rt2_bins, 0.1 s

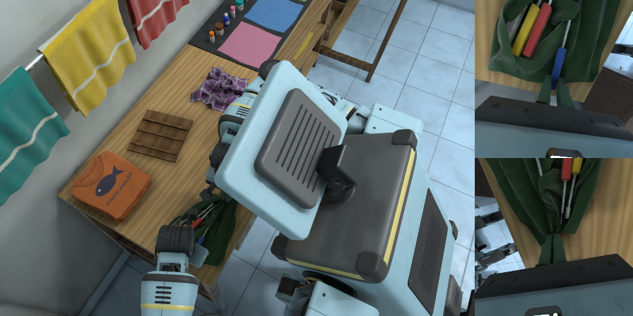R 427 23 825, 1 10 -99, 100 -5 0, 2. L 442 221 824, 0 -8 -100, -100 4 0, 12. Base. Camera 217 372 1811, 21 -43 -88, -91 -41 -2

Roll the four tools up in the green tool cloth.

0 126 129 128 128 128 128 252 128 128 128 128 128 128 250 128 128 128
